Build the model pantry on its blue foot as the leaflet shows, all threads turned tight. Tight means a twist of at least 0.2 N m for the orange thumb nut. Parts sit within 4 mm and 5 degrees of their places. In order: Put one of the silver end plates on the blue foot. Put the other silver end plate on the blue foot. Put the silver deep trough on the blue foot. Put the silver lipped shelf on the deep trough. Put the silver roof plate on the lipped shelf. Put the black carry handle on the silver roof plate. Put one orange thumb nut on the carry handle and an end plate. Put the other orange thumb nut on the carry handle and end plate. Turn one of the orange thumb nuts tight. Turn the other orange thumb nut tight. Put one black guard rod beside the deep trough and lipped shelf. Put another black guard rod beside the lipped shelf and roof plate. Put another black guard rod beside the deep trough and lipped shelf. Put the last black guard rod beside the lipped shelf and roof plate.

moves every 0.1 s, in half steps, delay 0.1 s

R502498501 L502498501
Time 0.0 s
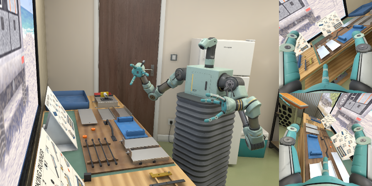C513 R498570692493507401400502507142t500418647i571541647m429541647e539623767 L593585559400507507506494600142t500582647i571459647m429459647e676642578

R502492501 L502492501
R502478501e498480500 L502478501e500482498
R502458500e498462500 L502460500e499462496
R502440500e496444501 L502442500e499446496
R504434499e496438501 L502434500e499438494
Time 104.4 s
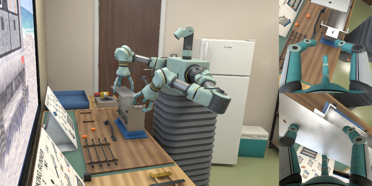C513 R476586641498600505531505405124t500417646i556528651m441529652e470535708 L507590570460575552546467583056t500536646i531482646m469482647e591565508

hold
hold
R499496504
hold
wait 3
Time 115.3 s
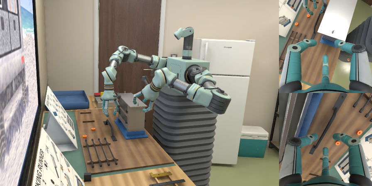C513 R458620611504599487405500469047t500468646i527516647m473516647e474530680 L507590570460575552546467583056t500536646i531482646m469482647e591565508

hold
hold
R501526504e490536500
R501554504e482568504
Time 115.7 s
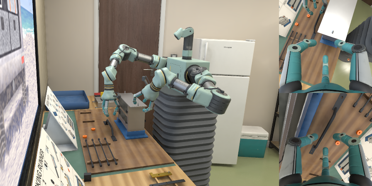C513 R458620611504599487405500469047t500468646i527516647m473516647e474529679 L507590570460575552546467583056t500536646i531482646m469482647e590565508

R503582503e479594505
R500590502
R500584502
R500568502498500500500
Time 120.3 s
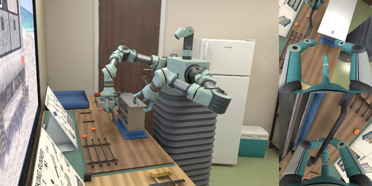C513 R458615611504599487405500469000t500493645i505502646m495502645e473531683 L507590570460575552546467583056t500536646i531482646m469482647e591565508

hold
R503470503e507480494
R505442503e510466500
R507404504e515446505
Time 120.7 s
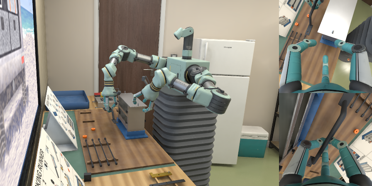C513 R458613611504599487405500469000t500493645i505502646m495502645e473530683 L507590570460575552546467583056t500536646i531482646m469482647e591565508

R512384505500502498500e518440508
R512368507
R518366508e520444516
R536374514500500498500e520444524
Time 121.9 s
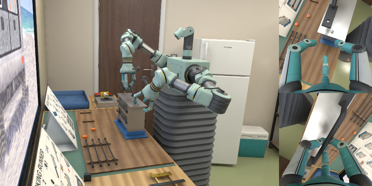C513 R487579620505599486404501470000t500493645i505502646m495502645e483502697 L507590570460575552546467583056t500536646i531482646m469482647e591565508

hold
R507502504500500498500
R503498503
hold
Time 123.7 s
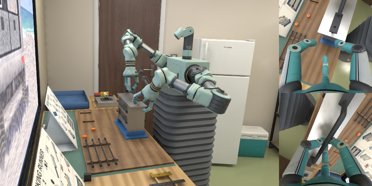C513 R490584622506599486404502471000t500493645i505502646m495502645e483503697 L507590570460575552546467583056t500536646i531482646m469482647e591565508

hold
hold
hold
R502500501
R502502501
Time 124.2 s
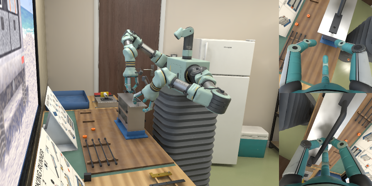C513 R490584622506599486404501471000t500493645i505502646m495502645e483503697 L507590570460575552546467583056t500536646i531482646m469482647e591565508

R502506501
R502506501502500500500
R503506503
R502504501
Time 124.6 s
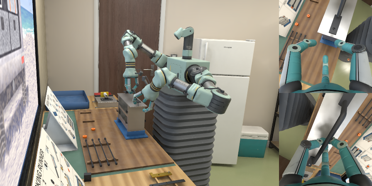C513 R490586622506599487404502471000t500493645i505502646m495502645e483504696 L507590570460575552546467583056t500536646i531482646m469482647e591565508

R502502501502500500500
R502502501
R501500504502500501500
hold
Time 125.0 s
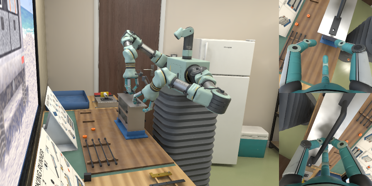C513 R490587621506599488404502471000t500493645i505502646m495502645e483504695 L507590570460575552546467583056t500536646i531482646m469482647e591565508

hold
R500498502500502500500
R502498501
hold
hold
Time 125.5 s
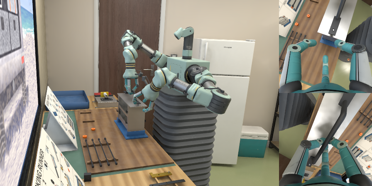C513 R490587621505599489404502472000t500493645i505502646m495502645e483504694 L507590570460575552546467583056t500536646i531482646m469482647e591565508

R503496503500498500500
R503498503
R503500503
hold
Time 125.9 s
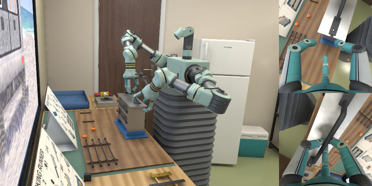C513 R490587621506599489404502471000t500493645i505502646m495502645e483504694 L507590570460575552546467583056t500536646i531482646m469482647e591565508

hold
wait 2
R500500502502502501500
R500502502
R500506502504502501500
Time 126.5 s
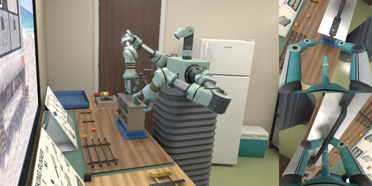C513 R491587621506599489404502472000t500493645i505502646m495502645e483504694 L507590570460575552546467583056t500536646i531482646m469482647e591565508

R500506502504500501500
R500506502
R500506502
hold
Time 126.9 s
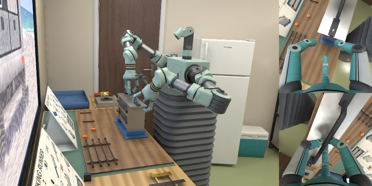C513 R490588621505599491404502472000t500493645i505502646m495502645e483504692 L507590570460575552546467583056t500536646i531482646m469482647e591565508

R503504503
hold
hold
hold
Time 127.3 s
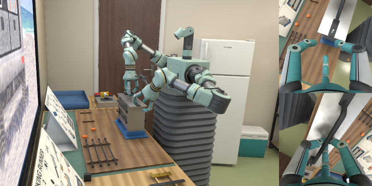C513 R490589621505600491404502472000t500493645i505502646m495502645e483504692 L507590570460575552546467583056t500536646i531482646m469482647e591565508

hold
Rt500520487i472484475m527486477
R501498504t500505494i489494489m510495490
Rt500487501i511507499m490507500
Rt500482501i519511500m482512501
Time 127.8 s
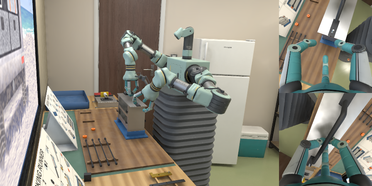C513 R490590621505600491404502472000t500492644i505502645m494502645e483504692 L507590570460575552546467583056t500536646i531482646m469482647e591565508

Rt500482503i518511502
hold
hold
hold
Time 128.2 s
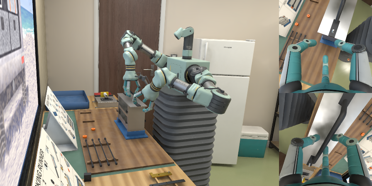C513 R490590621505600491404502472036t500473647i523513646m478513646e483504692 L507590570460575552546467583056t500536646i531482646m469482647e591565508

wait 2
R502472501t500499500i501501500m499501500
R499444504
R490416519500502502500t500499500
R479408540501504504500m499500500
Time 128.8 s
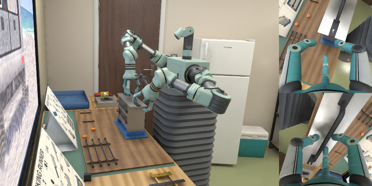C513 R490587621505600491404502472040t500472647i524514646m476514646e483503692 L507590570460575552546467583056t500536646i531482646m469482647e591565508

R459426569501506504500
R442454594501508506500
R430480611503510505500
R423490617503512505500
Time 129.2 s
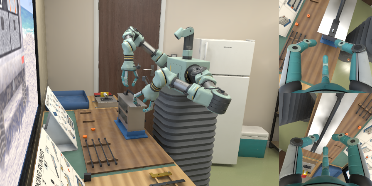C513 R486575627503600492403501474041t500472647i525514646m475514646e487498703 L507590570460575552546467583056t500536646i531482646m469482647e590565508

R423494617505512505500
R423494617505512505500
R426494619505512503500
R424492619505512503500
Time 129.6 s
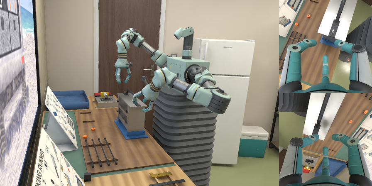C513 R474574646500600493402498480041t500472647i525514646m475514646e487500719 L507590570460575552546467583056t500536646i531482646m469482647e591565508

R424492619506512501500
R424494619506512501500e505536571
R423494617506512499500e501544566
R423496617506512499500e499544558
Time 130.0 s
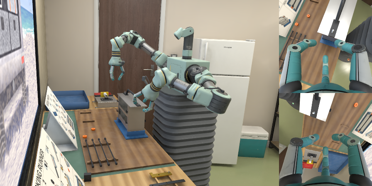C513 R460573666498600496401498487041t500472647i525514646m475514646e489504733 L507590570460575552546467583056t500536646i531482646m469482647e591565508

R429496607506510499500
R440494593506508499500
R462496563504506499500
hold
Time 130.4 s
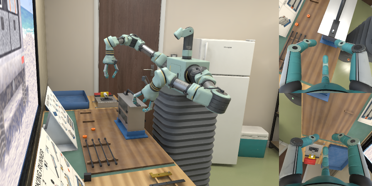C513 R448572684500600499400499493041t500472647i525514646m475514646e489510742 L507590570460575552546467583056t500536646i531482646m469482647e591565508

hold
hold
hold
hold
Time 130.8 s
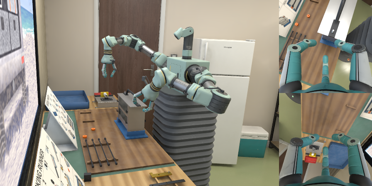C513 R445572688500600500400500495041t500472647i525514646m475514646e489511743 L507590570460575552546467583056t500536646i531482646m469482647e591565508

R502492501 L502492501
R502478501e497484495 L502478501e494482499
R502460501e497466495 L502460501e494466499
R502444501e497450495 L502446501e494450499
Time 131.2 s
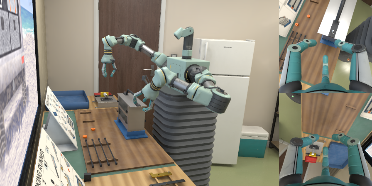C513 R445571688500600500400500495041t500472647i525514646m475514646e490510743 L507589570460575552546467583056t500536646i531482646m469482647e591565508

R502444501e495446495 L502444501e494446501
R502454501e495456495 L502456501e494456501
hold
hold
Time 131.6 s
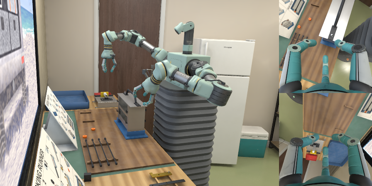C513 R445562688500600500400500495041t500472647i525514646m475514646e490502743 L507581570460575552546468583056t500536646i531482646m469482647e591557508

hold
hold
hold
L502494501
hold
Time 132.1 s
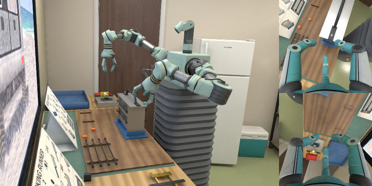C513 R445562688500600500400500495041t500472647i525514646m475514646e490501743 L507581570460576552546467583056t500536646i531482646m469482647e591555508

L502496501 B500500505
B500500516
B500500531
B499500545
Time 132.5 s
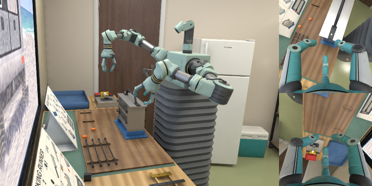C513 R444562685500600500400500493041t500472647i525514646m475514646e488501741 L508580569459576551544467583056t500536646i531482646m469482647e593555508

B499500557
B499500567
B500500574
B499501577
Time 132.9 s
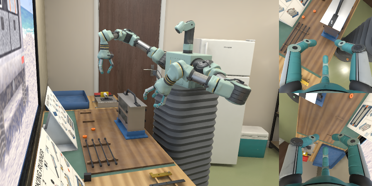C513 R441562663500600500403500477041t500472647i525514646m475514646e476501725 L523580558452576544531467589056t500536646i531482646m469482647e616555511

B499501576
B499500573
B500500567
B499500557
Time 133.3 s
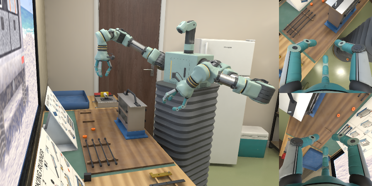C513 R443562631500600500410500457041t500472647i525514646m475514646e463501700 L546580546443575533511467594056t500536646i531482646m469482647e647555521

B499500544
B500500531
B500500516
hold
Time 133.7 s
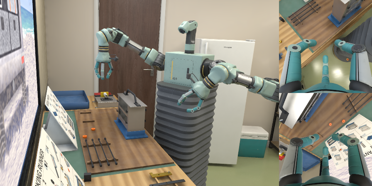C513 R448562612500600500416500445041t500472647i525514646m475514646e458501683 L561580542439575525498467595056t500536646i531482646m469482647e664555531

hold
hold
hold
hold
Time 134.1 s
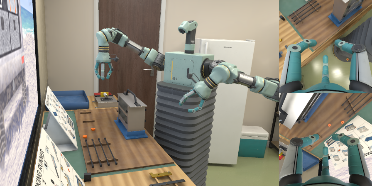C513 R448562611500600500417500444041t500472647i525514646m475514646e458501682 L562580542439575524497467594056t500536646i531482646m469482647e665555531

R490524500
R475552500
R458588498500502500500
R448608496
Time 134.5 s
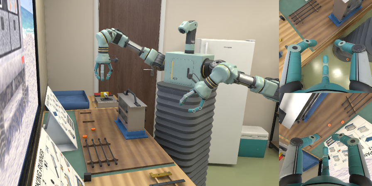C513 R447565611500600500417500444041t500472647i525514646m475514646e457503681 L562580542439575524497467595056t500536646i531482646m469482647e665555531

R443622495500502500500
R446628497500502500500
R452632497
R463634499
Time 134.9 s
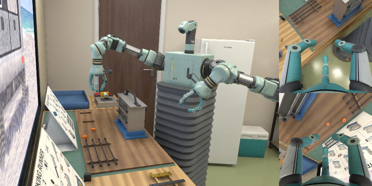C513 R438583610500600500416501445041t500472647i524514646m475514646e453514678 L561580542439575524497467594056t500536646i531482646m469482647e665555531

R475638500
R486640501
R494640501
R499634502
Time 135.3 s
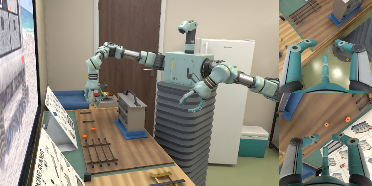C513 R433606609500600501416501446041t500472647i524514646m475514646e449527675 L562580542439575524497467595056t500536646i531482646m469482647e665555531

R500618502
R503596503e498552476
R502560501
R502530501
